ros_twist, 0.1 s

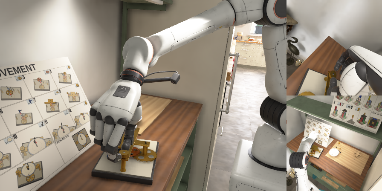R 455 459 61, 1 7 -100, -11 99 7, 13, tips 23 43 154, 25 93 157, 9 62 105, -14 57 94, -31 55 84. Camera 184 929 390, 40 -87 -29, -90 -44 7

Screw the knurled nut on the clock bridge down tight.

twist: {linear: {x: -0.011, y: -0.009, z: -0.001}, angular: {x: 0.00, y: 0.00, z: 0.00}}
gripper: {position: 0.011}
thumb: {thumb_x: 0.000, thumb_y: 0.000, thumb_z: 0.000}
index: {index_x: 0.000, index_y: 0.000, index_z: 0.000}
middle: {middle_x: 0.000, middle_y: 0.000, middle_z: 0.000}
ring: {ring_x: 0.000, ring_y: 0.000, ring_z: 0.000}
little: {little_x: 0.000, little_y: 0.000, little_z: 0.000}
